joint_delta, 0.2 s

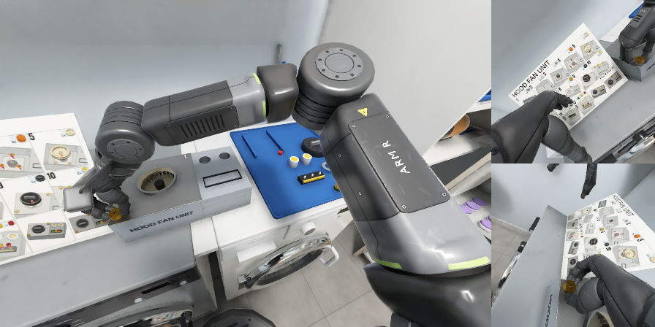R joints 123 6 -104 96 104 -42 18, 419 159 108, 0 0 -100, 32 95 0, 17, tips 13 31 124, 24 63 125, 7 62 125, -10 40 59, -21 40 54. L joints 125 100 -75 124 97 -93 20, 332 422 204, 0 0 -100, -100 9 0, 96, tips 15 12 123, 21 -106 124, 4 -106 125, -13 -107 122, -28 -104 102. Torso joints 202. Base. Head -20 35. Camera 144 -28 443, 68 -28 -67, -34 -94 5

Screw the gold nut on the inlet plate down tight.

R607447423548386512883485t503510497i499494498m500497499r500501499l500500499 L499501499501499501500500 B500500500
